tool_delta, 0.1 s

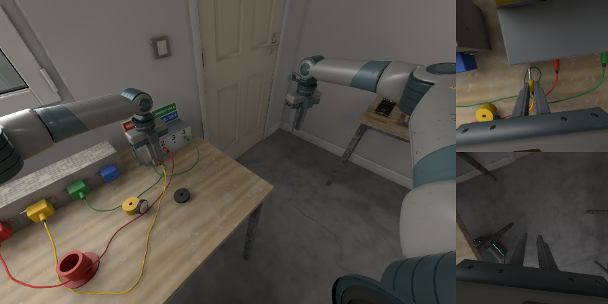R 295 484 681, 0 100 0, 94 0 34, 24. L -279 532 520, 0 100 -1, 69 1 72, 12. Base. Camera 590, 0 68 73, 100 0 0

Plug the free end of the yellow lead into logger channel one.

R500500500 L503504501500500500488 B500500500
